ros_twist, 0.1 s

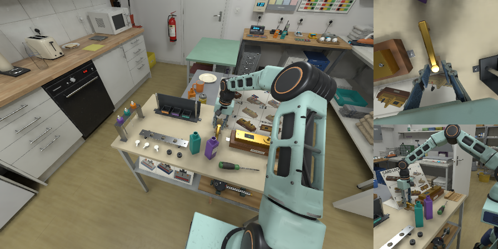R 609 146 48, 0 1 -100, 0 100 1, 38. Base. Camera -4 159 681, 65 20 -73, 30 -95 0

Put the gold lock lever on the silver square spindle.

twist: {linear: {x: 0.000, y: 0.000, z: 0.000}, angular: {x: 0.00, y: 0.00, z: 0.00}}
gripper: {position: 0.000}
cmd_vel: {linear: {x: 0.000, y: 0.000}, angular: {z: 0.00}}
